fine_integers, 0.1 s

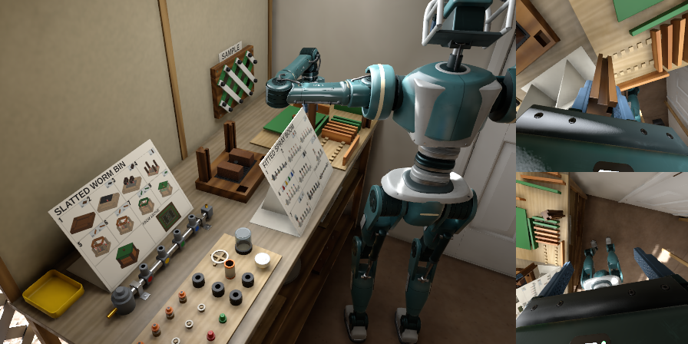R 404 -103 1333, 0 0 -100, 0 -100 0, 110. L 268 413 1082, -16 -9 -98, 45 -89 0, 36. Base. Camera -1196 510 1835, 80 7 -59, 7 -100 -1
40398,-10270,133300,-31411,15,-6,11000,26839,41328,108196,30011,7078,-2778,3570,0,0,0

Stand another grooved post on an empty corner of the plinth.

40400,-10293,133243,-31411,20,-8,11000,27255,46345,108162,29792,8093,-2735,49,18,-4,-2
